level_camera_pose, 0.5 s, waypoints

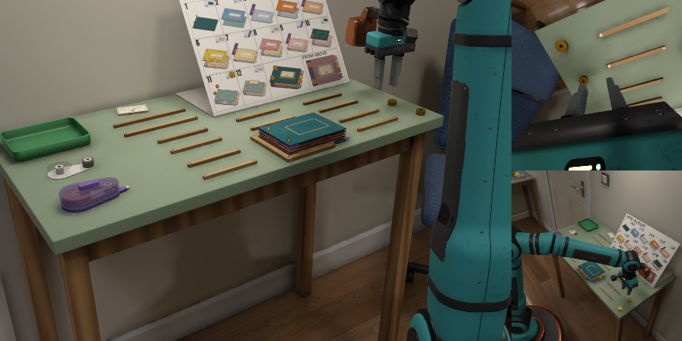R 305 475 1362, -2 100 0, -88 -1 -48, 36. Camera 1340, 0 46 89, 100 0 0
R576619590498600500412499452036

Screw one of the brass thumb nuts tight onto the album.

R583624596500600500422500438036
